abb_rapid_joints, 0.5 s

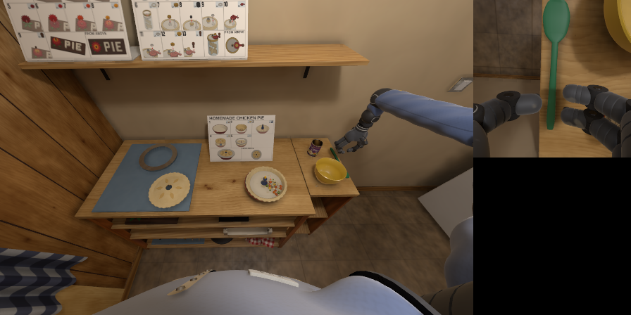R joints 81 56 -98 61 -74 2 6, 831 -688 97, 0 0 -100, 0 100 0, 22, tips 0 -23 159, 15 21 160, -15 22 160. Torso joints 864. Base. Head 0 49. Camera 136 -10 837, 66 0 -75, 0 -100 -1
MoveAbsJ [81.4,55.7,-97.6,61.1,-74.4,2.3,6.1], vmax, fine, tool0;
g_MoveTo 22.3;
Set_thumb [0.0,-23.3,158.6];
Set_index [15.2,21.4,159.9];
Set_middle [-15.2,21.5,160.1];
Set_torso [863.9];
Set_base [0.0,0.0,0.0];
Set_head [0.0,48.6];

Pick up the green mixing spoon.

MoveAbsJ [77.1,54.1,-97.5,58.3,-70.5,2.5,4.7], vmax, fine, tool0;
Set_thumb [0.0,-23.3,158.7];
Set_index [15.2,21.5,159.8];
Set_middle [-15.2,21.5,160.5];
Set_head [0.0,48.5];
